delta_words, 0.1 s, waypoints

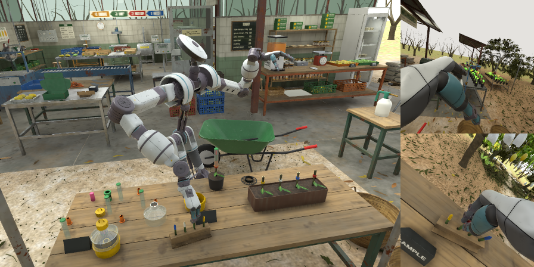R -52 911 968, 0 100 0, 35 0 -94, 0, tips 21 48 154, 34 66 155, 9 68 155. L 634 327 1937, 59 55 -59, -81 44 -39, 119, tips 21 13 152, 30 -130 154, 6 -130 154. Base. Camera 1041, -1 42 91, 100 2 0

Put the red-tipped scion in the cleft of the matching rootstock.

R up 30 tipaway 0t500504499i499498499m500497499 L down 1 away 1 tipaway 0 B500500500
